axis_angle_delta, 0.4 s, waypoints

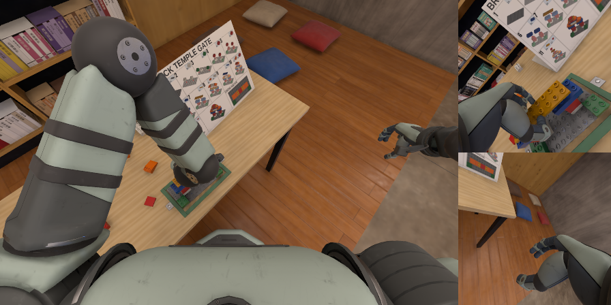R 389 -442 938, -1 1 -100, 98 -18 -1, 44, tips 13 11 104, 20 67 105, 5 68 105, -8 34 55. L 367 126 816, 0 -12 -99, -71 -70 9, 17, tips 14 -19 91, 14 -58 92, 5 -38 53, -9 -36 47. Base. Head 0 62. Camera 116 -1 1422, 47 0 -88, 0 -100 0

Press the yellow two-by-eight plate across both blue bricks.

right position: 0.0 0.0 0.0; rotation: -0.30 -0.05 0.95 0.2; gripper: 4.4; thumb: 0.0 0.0 0.0; index: 0.0 0.1 0.0; middle: 0.0 0.0 0.0; ring: 0.0 0.0 -0.1
left position: 0.2 0.0 -0.9; rotation: -0.72 -0.01 0.69 0.6; gripper: 0.2; thumb: 0.1 -0.3 -0.2; index: 0.1 0.6 -0.2; middle: 0.0 0.0 0.0; ring: 0.0 0.0 0.0
base: -0.1 0.0 0.0
